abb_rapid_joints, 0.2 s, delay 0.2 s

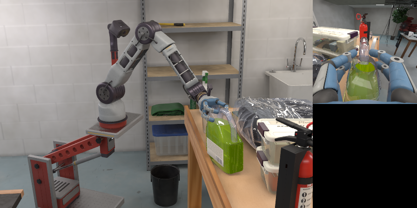R joints 7 33 110 56 -56 56, 943 -257 223, 62 -77 -16, -77 -64 6, 26, tips 18 -25 144, 18 17 143, -18 32 146, -18 -44 147. Torso joints 443. Base. Camera 1203 -1557 702, -37 88 -31, 92 38 -2
MoveAbsJ [7.1,32.9,109.6,55.7,-56.1,55.7], vmax, fine, tool0;
g_MoveTo 26.3;
Set_thumb [18.4,-25.0,144.3];
Set_index [18.4,17.3,143.3];
Set_middle [-18.4,32.3,146.5];
Set_ring [-18.4,-44.5,147.1];
Set_torso [442.8];
Set_base [0.0,0.0,0.0];

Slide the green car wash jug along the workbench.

MoveAbsJ [7.1,33.1,109.7,55.4,-56.4,55.9], vmax, fine, tool0;
g_MoveTo 24.7;
Set_thumb [18.6,-24.8,143.6];
Set_index [18.4,16.1,142.6];
Set_middle [-18.4,13.4,140.9];
Set_ring [-18.4,-11.9,141.0];
Set_base [-0.1,-0.1,0.0];
